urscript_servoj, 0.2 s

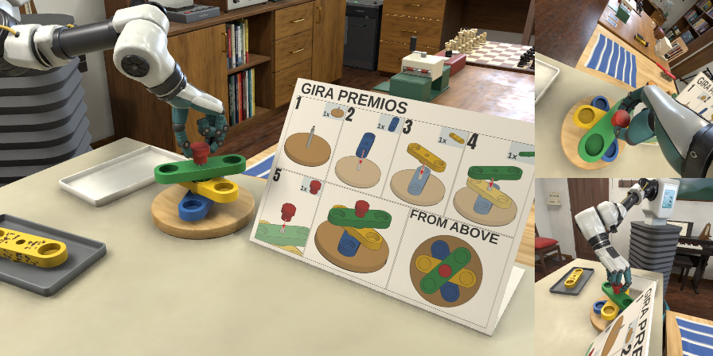R joints 31 50 65 71 -79 -51, 495 -543 139, -1 -1 -100, 85 53 -1, 30, tips 14 24 124, 24 69 126, 6 69 125, -10 40 62, -21 40 56. Torso joints 378. Base. Camera 531 -1498 544, 8 89 -44, 100 -9 0
servoj([0.5461, 0.8717, 1.1407, 1.2350, -1.3832, -0.8861])
rq_move(175)
set_thumb([0.014, 0.024, 0.124])
set_index([0.024, 0.069, 0.126])
set_middle([0.006, 0.069, 0.125])
set_ring([-0.010, 0.040, 0.062])
set_little([-0.021, 0.040, 0.056])
set_torso([0.378])
set_base([0.000, 0.000, 0.0000])

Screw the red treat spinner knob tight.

servoj([0.3464, 0.9181, 1.3756, 1.0970, -1.1752, -0.3754])
rq_move(215)
set_thumb([0.016, 0.044, 0.118])
set_index([0.022, 0.058, 0.123])
set_middle([0.006, 0.061, 0.122])
set_ring([-0.010, 0.040, 0.059])
set_little([-0.021, 0.040, 0.054])
set_base([0.000, 0.000, 0.0001])
